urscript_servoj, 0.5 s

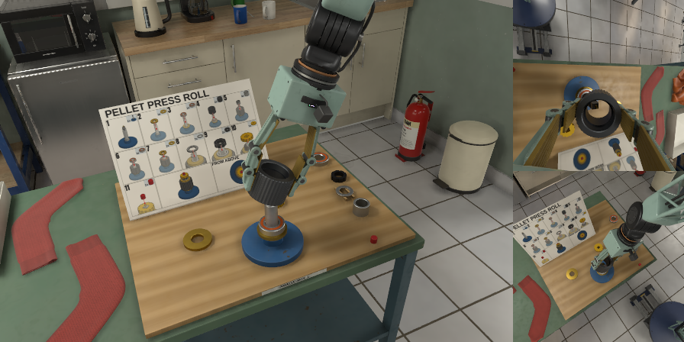R joints -18 42 112 54 24 -22, 731 347 203, 6 37 -93, 15 91 38, 88. Torso joints 262. Camera 84 617 719, 77 -28 -57, -38 -92 -5
servoj([-0.3155, 0.7366, 1.9563, 0.9376, 0.4263, -0.3832])
rq_move(128)
set_torso([0.262])

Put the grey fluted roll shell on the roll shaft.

servoj([-0.3160, 0.7997, 1.9637, 1.0736, 0.3870, -0.5321])
rq_move(141)
